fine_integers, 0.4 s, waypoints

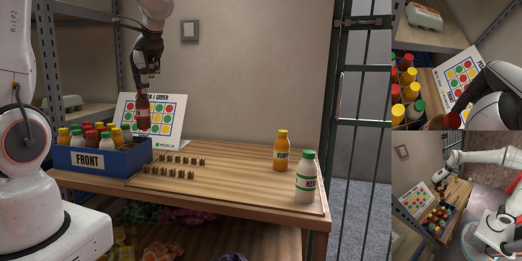R 596 124 269, 0 -1 -100, 61 79 -1, 13, tips 21 42 177, 22 87 178, 9 64 89, -14 60 80, -31 59 73. Camera -200 -496 379, 86 45 -25, 46 -89 0
59561,12367,26933,10071,29683,-130,1265,2121,4179,17653,2203,8715,17813,945,6431,8921,-1418,6020,7993,-3111,5901,7258

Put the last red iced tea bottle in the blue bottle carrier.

59194,14033,26722,9689,29897,-51,0,2329,6372,17035,2585,6507,17075,939,6431,8908,-1482,5984,8030,-3039,5860,7307
